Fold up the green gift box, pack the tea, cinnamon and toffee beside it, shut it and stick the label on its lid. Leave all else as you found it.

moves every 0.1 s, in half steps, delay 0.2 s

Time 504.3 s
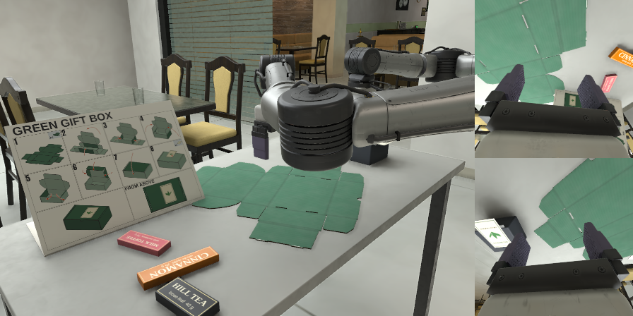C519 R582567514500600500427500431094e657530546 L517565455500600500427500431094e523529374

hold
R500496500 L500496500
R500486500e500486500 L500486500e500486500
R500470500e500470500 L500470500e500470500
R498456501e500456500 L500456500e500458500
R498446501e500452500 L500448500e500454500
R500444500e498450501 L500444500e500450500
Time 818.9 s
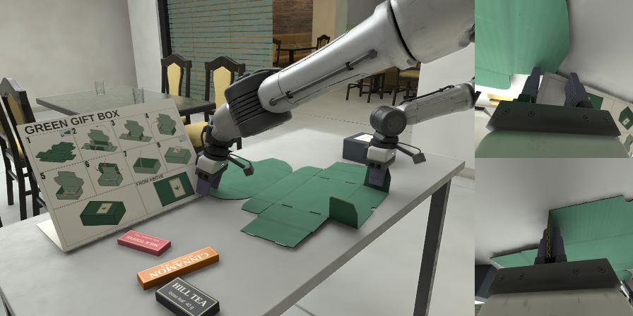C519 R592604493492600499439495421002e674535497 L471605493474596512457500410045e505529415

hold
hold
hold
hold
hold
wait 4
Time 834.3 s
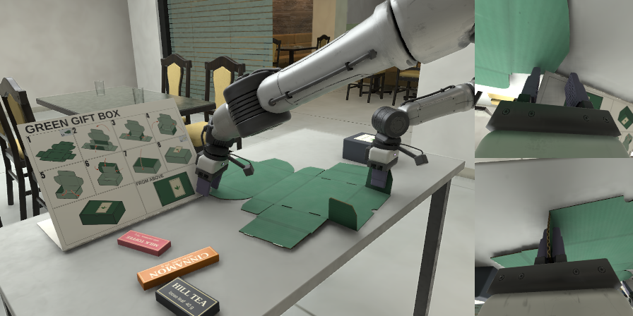C519 R593604490493600500437495422002e674535497 L471605493473596513457500410045e505529414

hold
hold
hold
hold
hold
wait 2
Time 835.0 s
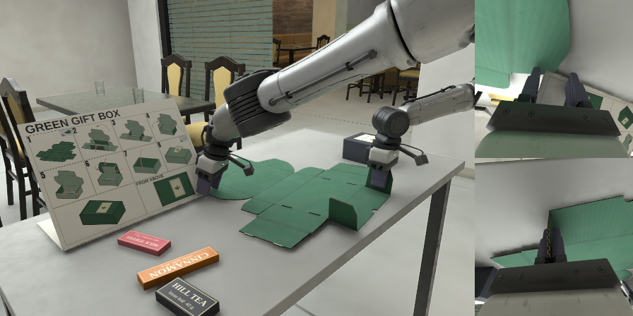C519 R593604490493600500437495422002e675535497 L471605493473596513457500410045e505529414

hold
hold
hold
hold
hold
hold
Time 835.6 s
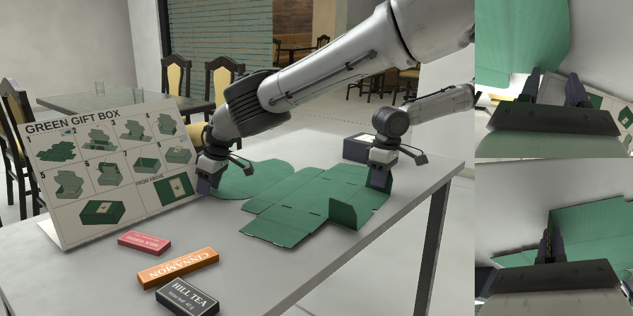C519 R593604490492600499437495422002e675535497 L471605493473596513457500410045e505529414

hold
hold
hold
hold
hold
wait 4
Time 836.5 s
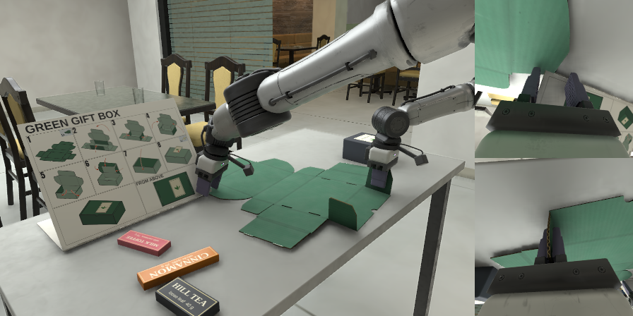C519 R593604490492600500438495422002e674535497 L471605493473596513457500410045e505529415

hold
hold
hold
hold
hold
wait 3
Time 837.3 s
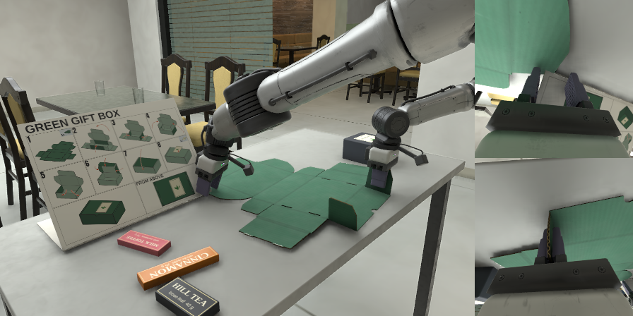C519 R593604490492600499438495422002e675535497 L471605493473596513457500410045e505529414

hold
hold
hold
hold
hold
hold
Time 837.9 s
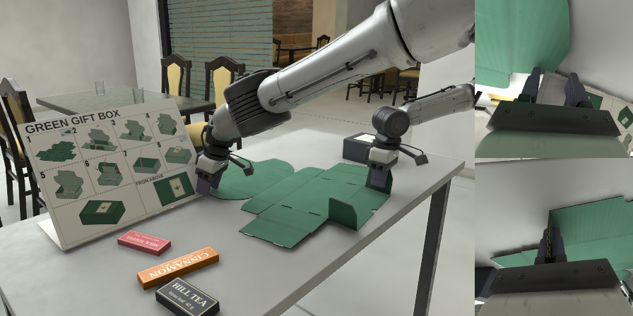C519 R593604490492600499438495422002e675535497 L471605493473596513457500410045e505529415

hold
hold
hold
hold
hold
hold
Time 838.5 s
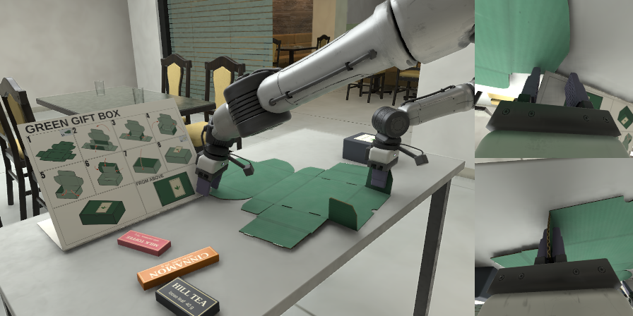C519 R593604490492600500438495422002e674535497 L471605493473596513457500410045e505529414

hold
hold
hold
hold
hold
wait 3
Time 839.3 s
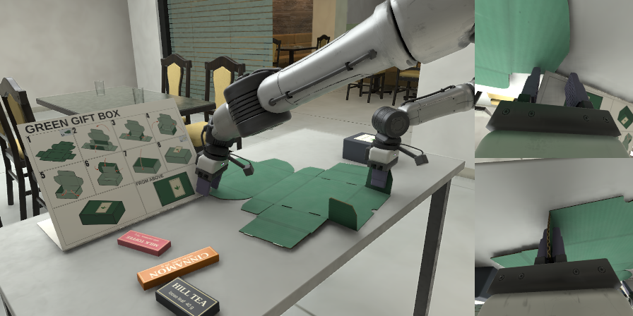C519 R593604490493600499437495422002e675535497 L471605493473596513457500410045e505529415

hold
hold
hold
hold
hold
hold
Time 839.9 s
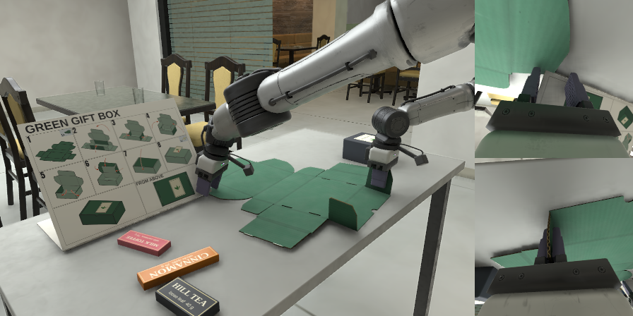C519 R593604490493600500437495422002e675535497 L471605493473596513457500410045e505529415

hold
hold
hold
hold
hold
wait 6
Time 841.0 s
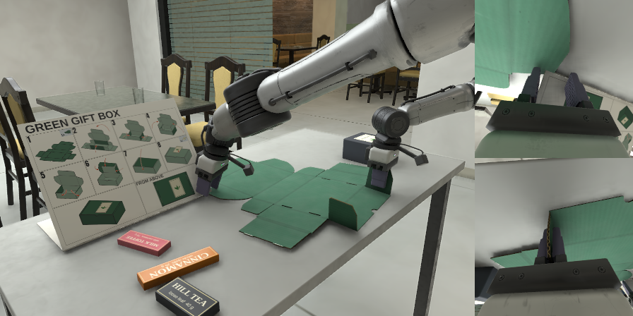C519 R593604490492600499438495422002e675535497 L471605493473595513457500410045e505529414

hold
R540512500
R541512495502510484500
R540512492
R540512490500510483500
R540512490500510483500
R542512491
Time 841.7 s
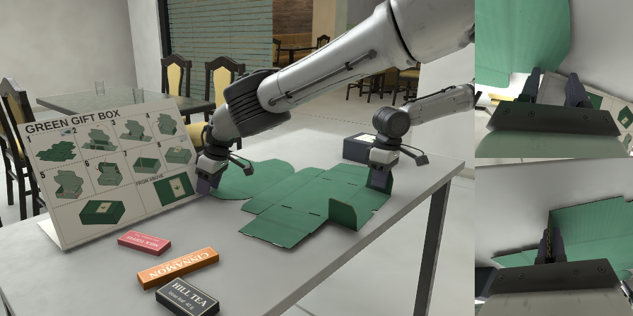C519 R593604490492600500437495423002e675535497 L471605493473596513457500410045e505529414

R542512494
hold
R541512498500508483500
R542512501
hold
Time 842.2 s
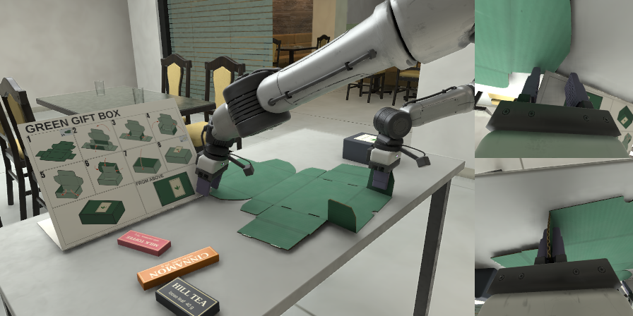C519 R593604487493600500436495423002e675536497 L471605493473595513456500410045e505529414

hold
hold
hold
hold
hold
hold
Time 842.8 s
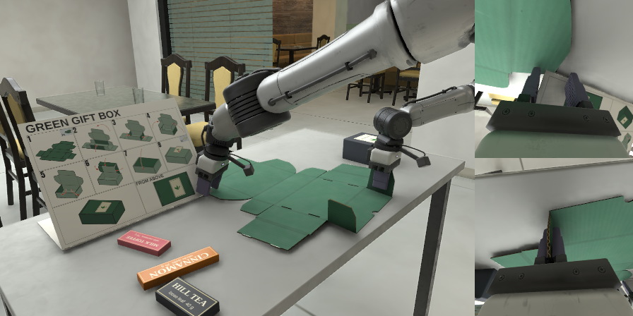C519 R593604487492600500436495424002e675536497 L471605493473595513456500410045e505529414

hold
hold
hold
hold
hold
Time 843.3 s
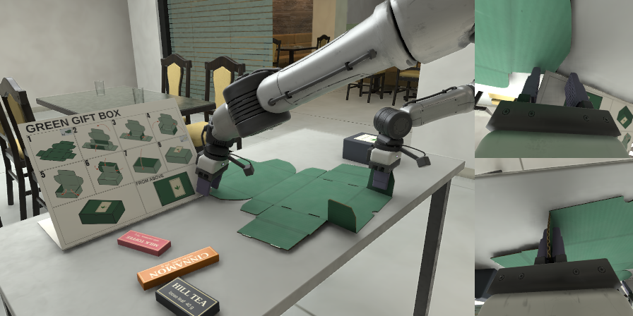C519 R593604487492600500436495424002e675536497 L471605493473595513456500410045e505529414

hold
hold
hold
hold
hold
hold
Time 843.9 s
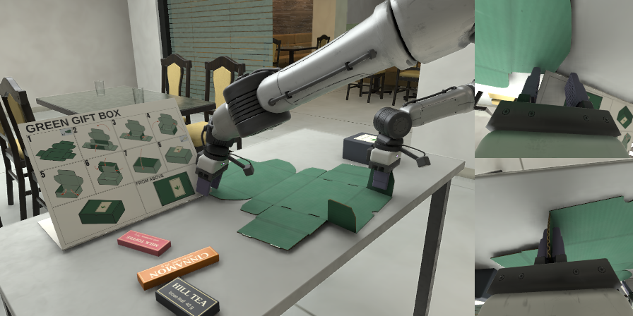C519 R593604487493600500436495424002e675536497 L471605493473595513456500410045e505529414

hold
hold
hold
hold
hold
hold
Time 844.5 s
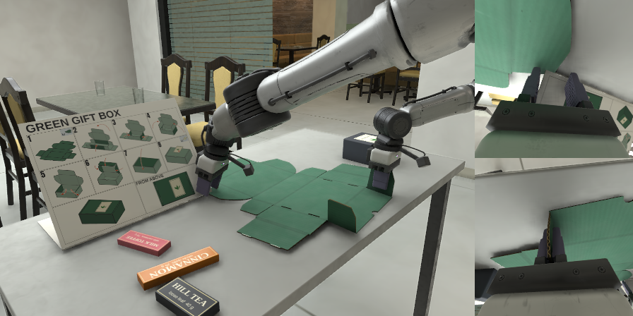C519 R593604487492600500436495424002e675536497 L471605493473595513456500410045e505529414

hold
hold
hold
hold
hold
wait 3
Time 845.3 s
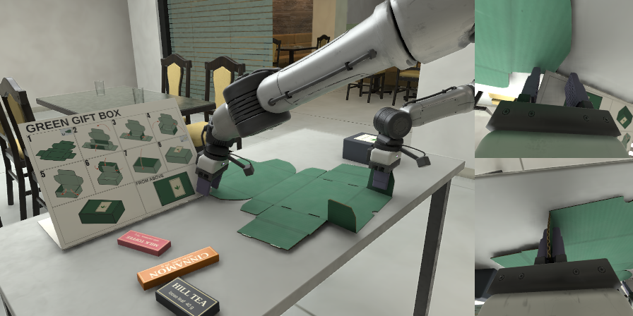C519 R593604487492600500436495424002e675536497 L471605493473595513456500410045e505529414

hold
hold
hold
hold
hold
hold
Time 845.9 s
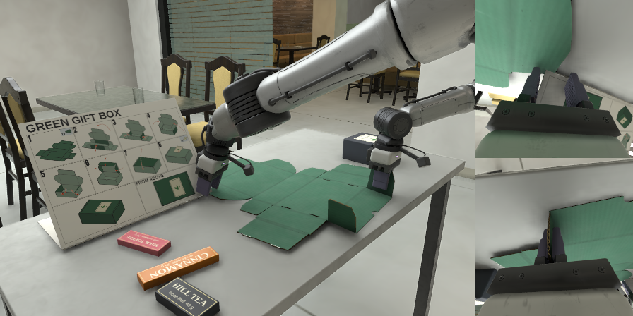C519 R593604487492600500436495424002e675536497 L471605493473595513456500410045e505529414

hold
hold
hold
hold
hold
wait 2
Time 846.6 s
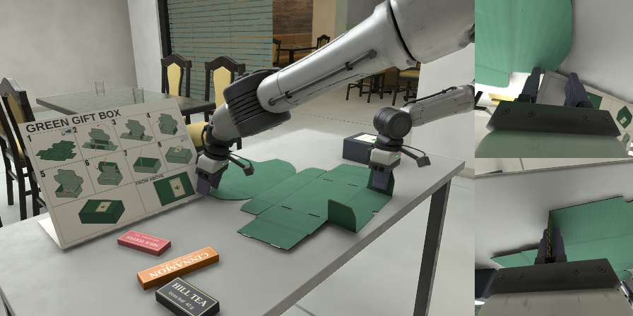C519 R593604487493600500436495424002e675536497 L471605493473595513456500410045e505529414

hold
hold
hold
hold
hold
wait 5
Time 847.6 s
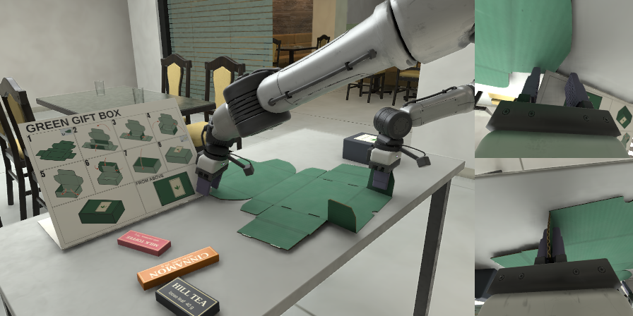C519 R593604487492600500436495424002e675536497 L471605493473595513456500410045e505529414

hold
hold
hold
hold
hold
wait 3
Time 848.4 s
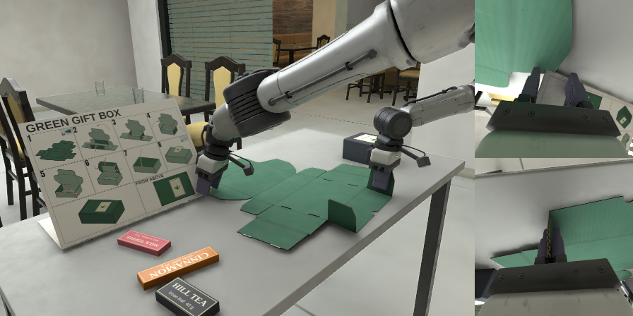C519 R593604487493600500436495424002e675536497 L471605493473595513456500410045e505529414

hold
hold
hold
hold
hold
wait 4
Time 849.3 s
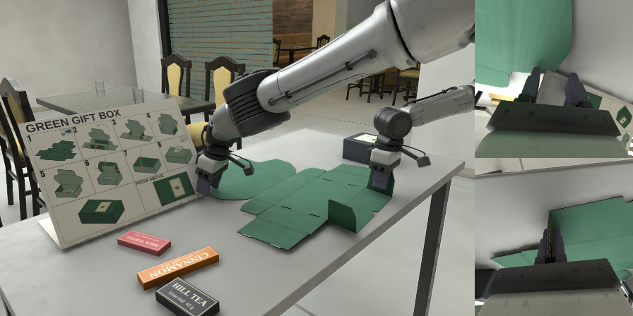C519 R593604487492600500436495424002e675536497 L471605493473595513456500410045e505529414

R540512502
hold
hold
hold
hold
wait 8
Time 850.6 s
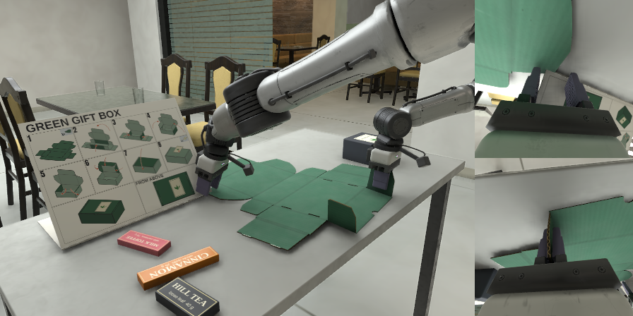C519 R593604487493600500436495424002e675536497 L471605493473595513456500410045e505529414

hold
hold
hold
hold
hold
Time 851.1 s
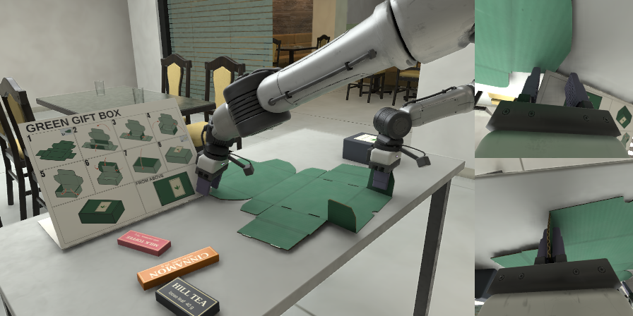C519 R593604487493600499436495424002e675536497 L471605493473595513456500410045e505529414

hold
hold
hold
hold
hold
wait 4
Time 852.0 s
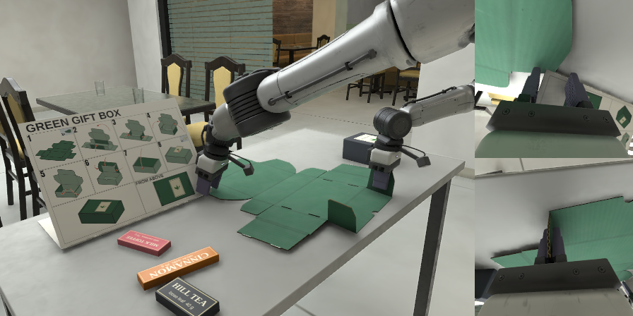C519 R593604487493600499436495424002e675536497 L471605493473595513456500410045e505529414

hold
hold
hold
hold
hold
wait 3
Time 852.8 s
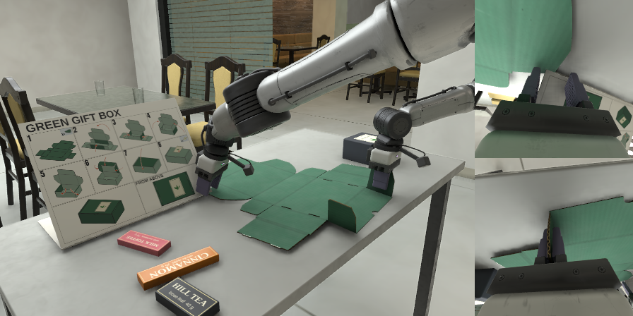C519 R593604487493600500436495423002e675536497 L471605493473595513456500410045e505529414

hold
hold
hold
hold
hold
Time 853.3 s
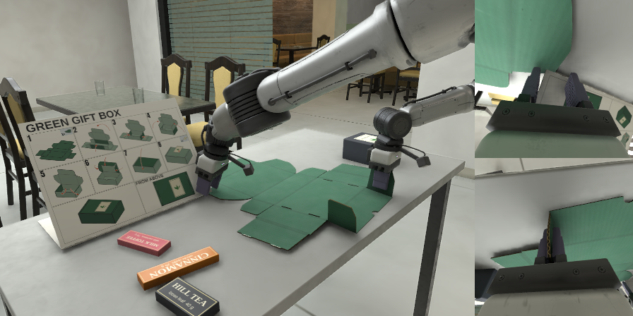C519 R593604487493600500436495424002e675536497 L471605493473595513456500410045e505529414

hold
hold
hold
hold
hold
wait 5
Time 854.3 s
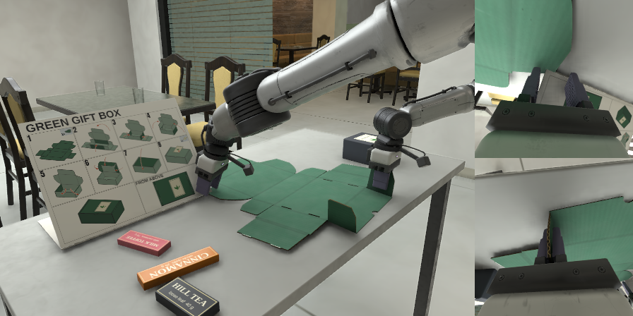C519 R593604487493600499436495424002e675536497 L471605493473595513456500410045e505529414

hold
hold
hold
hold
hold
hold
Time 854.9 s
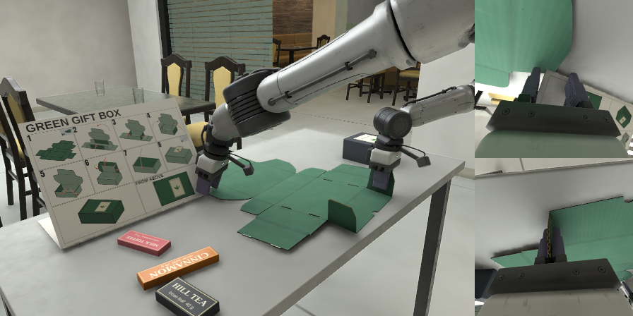C519 R593604487493600499436495424002e675536497 L471605493473595513456500410045e505529414

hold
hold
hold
R540512500
R540512497502510484500
R539512494
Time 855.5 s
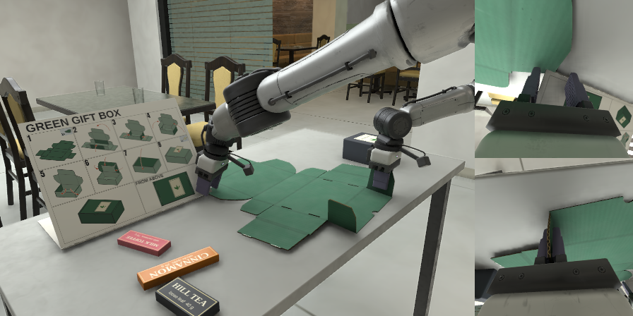C519 R593604487493600499436495424002e675536497 L471605493473595513456500410045e505529414

R540512492
R540512492499510484500
R540512492
hold
hold
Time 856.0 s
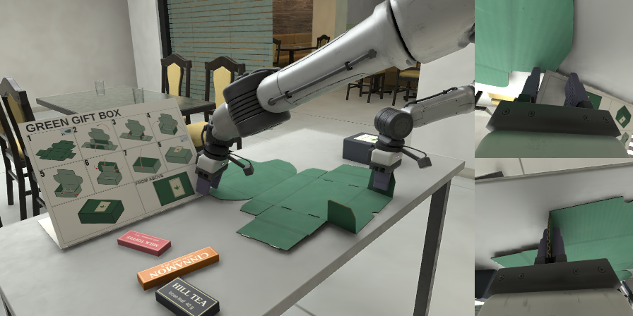C519 R593604486492600500435495424002e675536497 L471605493473595513456500410045e505529414

hold
R540512500
hold
hold
hold
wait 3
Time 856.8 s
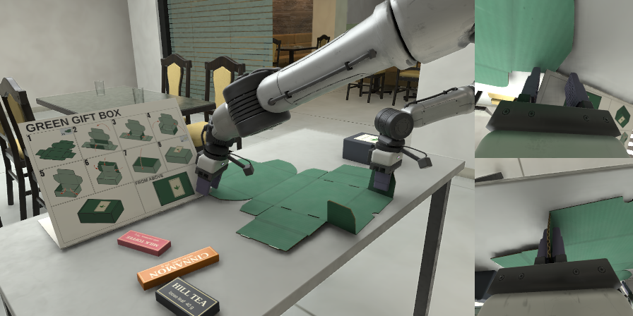C519 R593604485493600499435495425002e675536496 L471605493473595513456499410045e505529414

hold
hold
hold
hold
hold
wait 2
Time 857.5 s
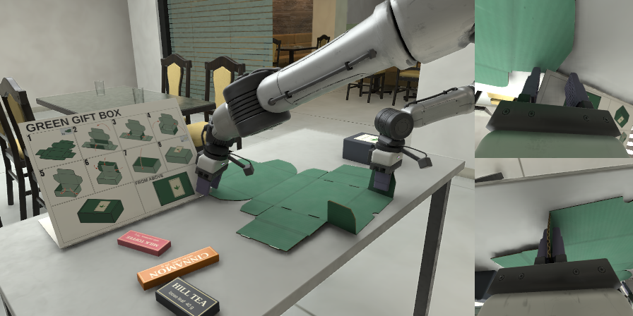C519 R593604485492600499435495425002e675536496 L471605493473595512457499410045e505529414

hold
hold
hold
hold
R539512501502508484500
hold
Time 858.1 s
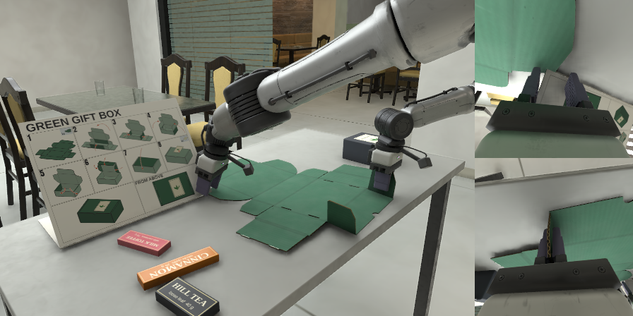C519 R593604485493600499435495425002e675536496 L471605493473595512457499410045e505529415

hold
hold
hold
hold
hold
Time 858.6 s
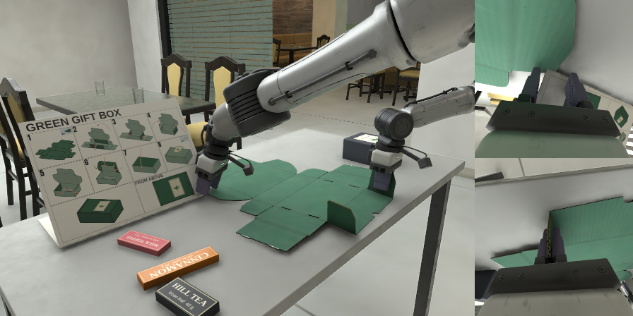C519 R593604485493600500435495424002e675536496 L471605493473595512457499410045e505529414

hold
hold
hold
hold
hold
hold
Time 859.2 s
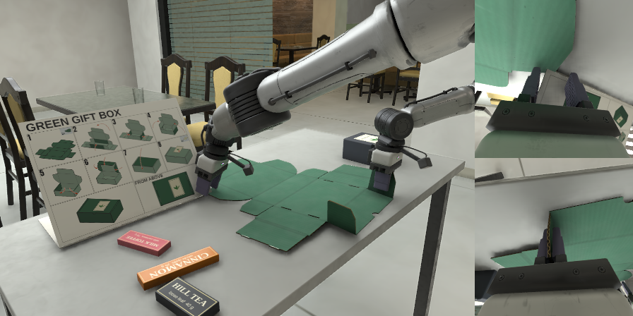C519 R593604485493600500435495424002e675536496 L471605493473595512457499410045e505529415

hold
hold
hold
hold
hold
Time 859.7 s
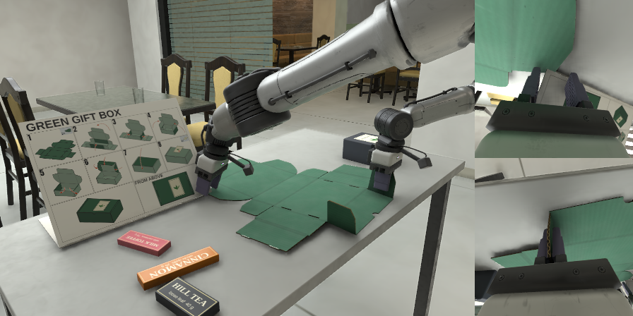C519 R593604485493600499435495424002e675536496 L471604493473595512457499410045e505529415

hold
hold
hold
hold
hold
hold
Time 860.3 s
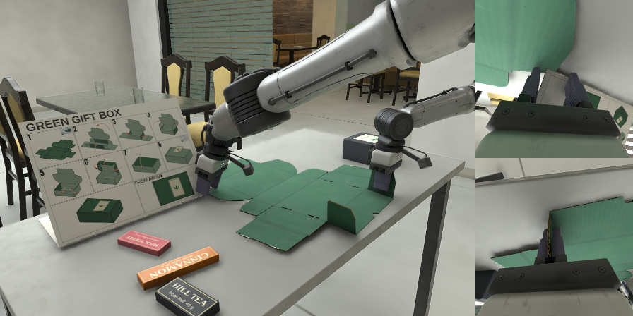C519 R593604485493600500435495425002e675536496 L471605493473595512457499410045e505529414

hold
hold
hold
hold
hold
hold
